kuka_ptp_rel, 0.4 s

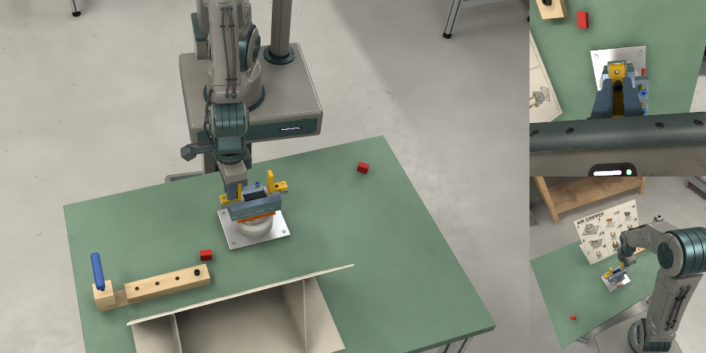R joints 25 14 16 126 -6 40 -102, 435 -68 149, 1 0 -100, -99 -12 -1, 12. Torso joints 505. Base. Camera 1357 -195 1292, -63 14 -76, 19 98 3

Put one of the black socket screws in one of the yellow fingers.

PTP_REL {A1 -0.14, A2 0.09, A3 -0.08, A4 0.02, A5 -0.25, A6 0.14, A7 0.23}
GRIP(0.0)
